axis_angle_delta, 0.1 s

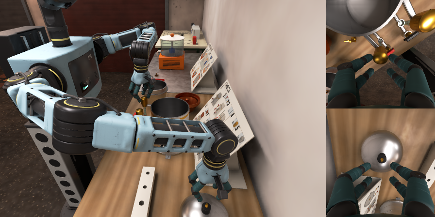R 590 -315 121, 1 0 -100, -99 -16 -1, 41, tips 19 -29 131, 19 28 131, -19 29 131, -19 -29 131. L 314 79 224, -9 8 -99, -67 -74 0, 33, tips 19 24 131, 19 -24 131, -19 -23 131, -19 23 131. Base. Camera 492 -646 634, -9 83 -55, 100 10 -2

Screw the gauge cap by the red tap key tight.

right position: 0.0 0.0 0.0; gripper: 4.1; thumb: 0.0 0.0 0.0; index: 0.0 0.0 0.0; middle: 0.0 0.0 0.0; ring: 0.0 0.0 0.0
left position: -0.5 -1.0 0.1; rotation: 0.00 0.00 1.00 35.0; gripper: 3.3; thumb: 0.0 0.0 0.0; index: 0.0 0.0 0.0; middle: 0.0 0.0 0.0; ring: 0.0 0.2 0.1
base: 0.0 0.0 0.0
